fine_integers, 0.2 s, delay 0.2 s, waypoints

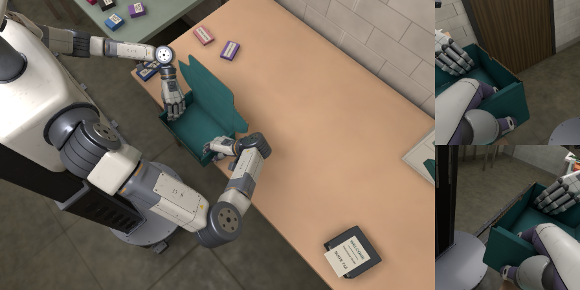R 327 -259 828, -38 7 -92, -18 97 14, 5, tips 14 52 123, 20 73 125, 4 71 124, -13 69 121, -27 75 109. L 321 12 828, -44 -9 -90, 21 96 -20, 3, tips 19 -55 122, 20 -75 125, 4 -71 125, -13 -67 122, -28 -68 109. Camera 140 -618 1933, 20 33 -92, 75 -66 -7
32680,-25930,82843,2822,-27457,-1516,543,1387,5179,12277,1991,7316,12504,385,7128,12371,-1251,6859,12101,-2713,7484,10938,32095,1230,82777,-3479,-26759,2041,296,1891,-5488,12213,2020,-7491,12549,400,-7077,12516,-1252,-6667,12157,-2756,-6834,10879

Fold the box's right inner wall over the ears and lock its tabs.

32643,-26108,82622,3029,-26309,-1714,0,1787,6679,11677,2091,6416,12304,394,6939,12306,-1270,6922,12089,-2733,7497,10940,31711,1545,81690,-3185,-26219,1640,0,1782,-6863,11511,2035,-6174,12333,392,-6555,12299,-1217,-6454,12102,-2784,-6801,10878
